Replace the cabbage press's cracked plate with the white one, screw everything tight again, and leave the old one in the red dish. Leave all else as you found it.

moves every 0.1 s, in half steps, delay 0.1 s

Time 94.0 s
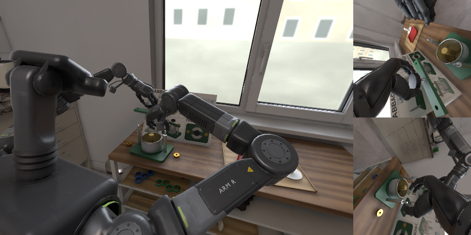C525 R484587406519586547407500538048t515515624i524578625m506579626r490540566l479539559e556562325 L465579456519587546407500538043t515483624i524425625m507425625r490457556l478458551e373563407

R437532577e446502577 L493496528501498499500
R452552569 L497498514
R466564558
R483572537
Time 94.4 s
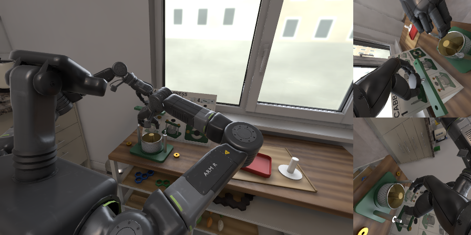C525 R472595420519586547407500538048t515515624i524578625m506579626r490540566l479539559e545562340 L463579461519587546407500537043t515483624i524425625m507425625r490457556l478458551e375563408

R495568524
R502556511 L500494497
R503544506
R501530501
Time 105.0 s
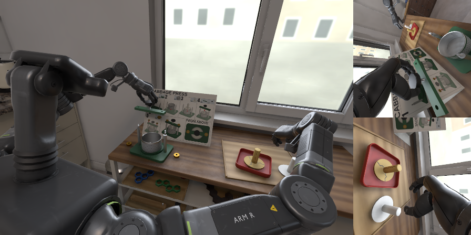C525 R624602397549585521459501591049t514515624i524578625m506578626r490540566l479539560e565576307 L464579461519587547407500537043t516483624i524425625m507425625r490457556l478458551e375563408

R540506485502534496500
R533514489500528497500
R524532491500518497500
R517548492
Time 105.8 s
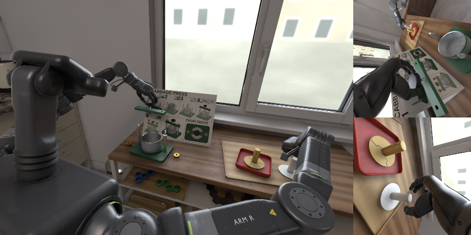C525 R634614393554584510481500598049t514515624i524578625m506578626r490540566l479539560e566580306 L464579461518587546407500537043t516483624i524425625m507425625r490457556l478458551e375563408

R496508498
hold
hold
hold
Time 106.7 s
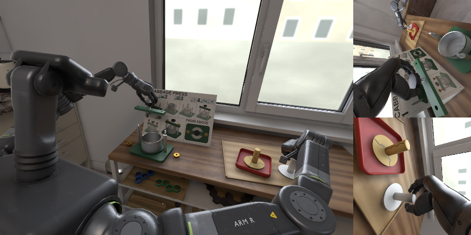C525 R634616393554584510481500598028t515524625i524568626m506567625r490540566l479539560e566582304 L464579461519587546407500537043t515483624i524425625m507425625r490457556l478458551e375563408

Rt500499500m500499500
R494498497t501505498i499497499m500497498r500500499l500500499
Rt501511496i498494498m500494497r500500497l500500497
Rt502517495i498493497m500492497l501500497
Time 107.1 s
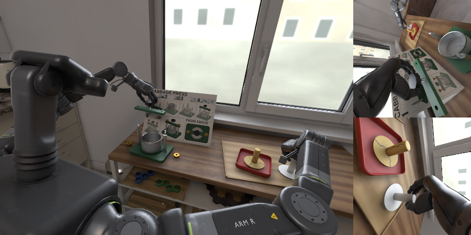C525 R633616392554584510481500598022t515527625i524563626m506563626r490540566l479539560e566582304 L464579461519587546407500537043t515483624i524425625m507425625r490457556l478458551e375563408

Rr500500497
Ri499492498r500500497l501501497
R497494497m499492497r500500497 Lt504463489
R497490497r500500497l500500498
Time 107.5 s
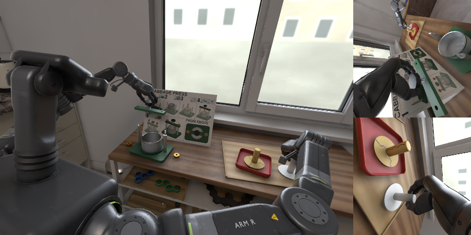C525 R633616392554584510481500598019t515528624i524563625m507562625r490540562l480539556e566582303 L464579461519587546407500537043t515483624i524425625m507425625r490457556l478458551e375563408

R496480498r500500497l500500498
R497458500
R497434500
R496410498r499501498l500501499e493458525
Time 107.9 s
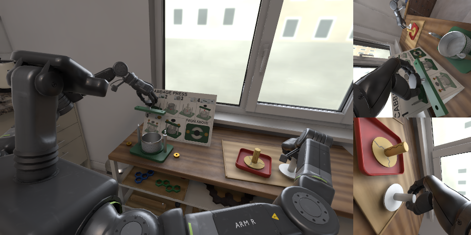C525 R633613392554584510481500598019t515528624i524563626m506562625r491540559l479540553e566581304 L464579461518587546407500537043t515483624i524425625m507425625r490457556l478458551e375563408

R489394500
R467392503500498500500
R442406510500496500500t501516495r500501499l500501499
R416436515500490500500
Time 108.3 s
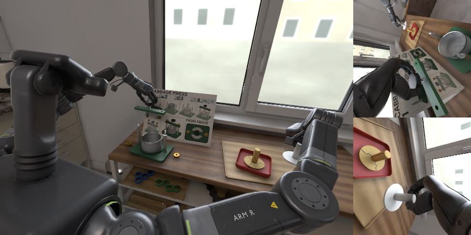C525 R631594393554584511481500598019t515528624i524563626m506562625r490541557l479541552e565572307 L464579461519587547407500537043t515483624i524425625m507425625r490457556l478458551e375563408

R397462518500486500500
R387482519500484500500t500515496r500501499e505498471
R383486521500484500500
R380488523499484501500
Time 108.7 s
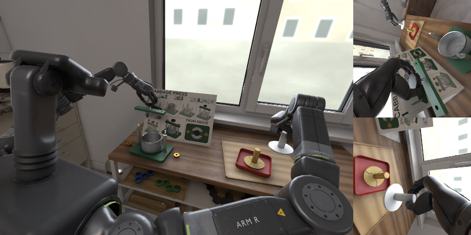C525 R612585397553583515472500596019t515528624i524563626m506562625r490542556l478541551e566570301 L464579461518587546407500537043t515483624i524425625m507425625r490457556l478458551e375563408

R383488523500484503500
R383488523501486501500
R384488522500486500500e497492506
R382486522500484500500e495484515
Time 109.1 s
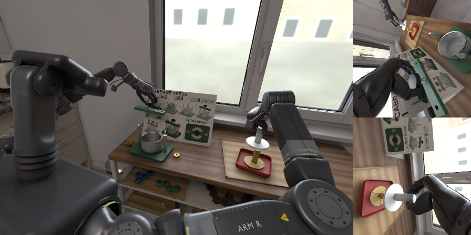C525 R589583402551584521462500593019t515528624i524563626m506562625r490542556l478541551e566570299 L464579461519587546407500537043t515483624i524425625m507425625r490457556l478458551e375563408

R383486521499484501500
R384490522499486501500
R386488523500486500500
R383486523501484501500
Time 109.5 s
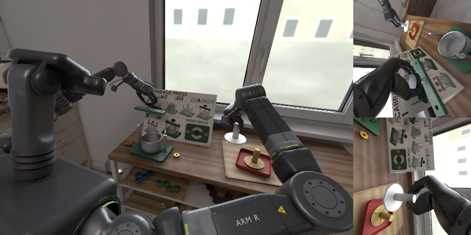C525 R565581406549584525453501588019t515528624i524563626m506562625r490542556l478541551e565567302 L464579461519587546407500537043t515483624i524425625m507425625r490457556l478458551e375563407

R383486521501484501500e487478539
R383488521500486500500
R386486521500486500500
R384486522500484500500
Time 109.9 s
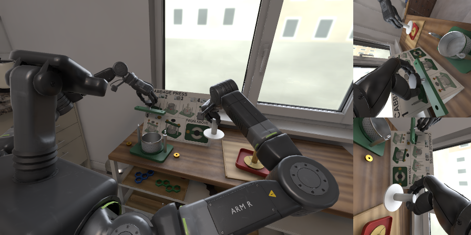C525 R542580411546584530444500583019t515528624i524563626m506562625r490542556l478541551e562564310 L464579461518587546407500537043t515483624i524425625m507425625r490457556l478458551e376563408

R386488521500484500500
R384490522500484500500e469478558
R384490522501482501500e465474559
R384490522501482501500
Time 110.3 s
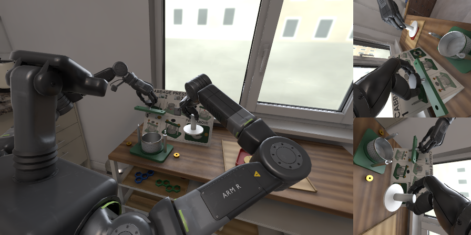C525 R519578416542584535435500576019t515528624i524563626m506562625r490542556l478541551e557560321 L464579461519587546407500537043t515484624i524425625m507425625r490457556l478458551e375563408

R386492521500482500500
R386494521500482500500
R389498521500480500500e452486560
R390502519501476501500e449492557
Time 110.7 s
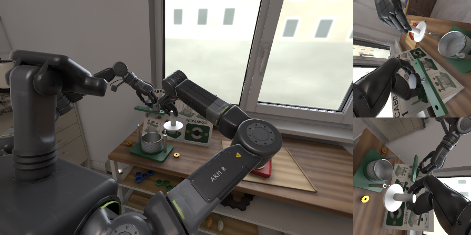C525 R495577421537584540426501567019t515528624i524563626m506562625r490542556l478541551e548556333 L464579461519587546407500537043t515484624i524425625m507425625r490457556l478458551e375563408

R397508518501476501500e453498552
R420530514501484501500
R444550510501492501500
R473558503
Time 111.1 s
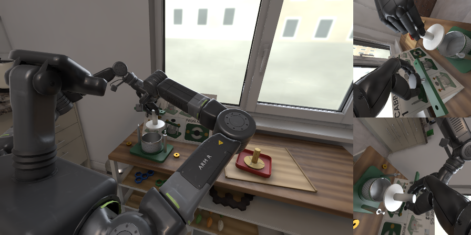C525 R474579425531584545417500556019t515528624i524563626m506562625r490542556l478541551e539555343 L464578461519587547407500537043t515484624i524425625m507425625r490457556l478458551e375563407

R489550500
R499532496
R502522496
R500510497
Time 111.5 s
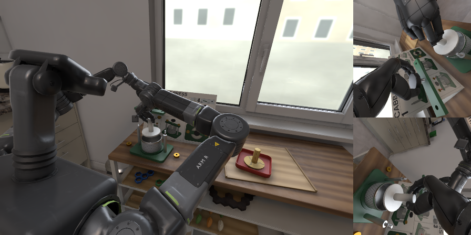C525 R470590426530584546417500555019t515528624i524563626m506562625r490542556l478541551e539560346 L464579461519587546407500537043t515484624i524425625m507425625r490457556l478458551e375563408

R500504497
hold
hold
hold
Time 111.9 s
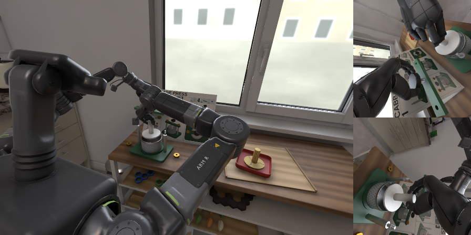C525 R470592426530584546417500555019t515528624i524563626m506562625r490542556l478541551e539561346 L464579461519587546407500537043t515484624i524425625m507425625r490457556l478458551e375563408

hold
hold
R503498497
hold
R503498497
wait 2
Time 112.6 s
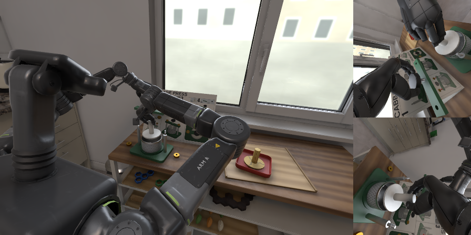C525 R471592426530584546417499555019t515528624i524563626m506562625r490542556l478541551e539561346 L464579461519587546407500537043t515484624i524425625m507425625r490457556l478458551e375563408

R500496497
R500498497
R499502496499500501500
R499508496497500503500
R497512497
R500512497
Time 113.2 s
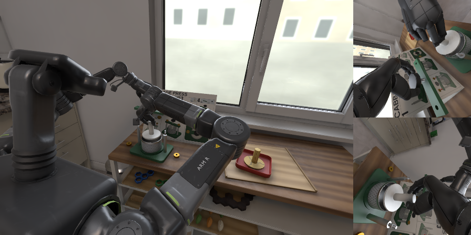C525 R471593426529585545417499555019t515528624i524563626m506562625r490542556l478541551e540561346 L464579461519587546407500537043t515484624i524425625m507425625r490457556l478458551e375563408

R500512497t500515496i499491497m500493498r500501500
R500510497
R500510497
R500508497
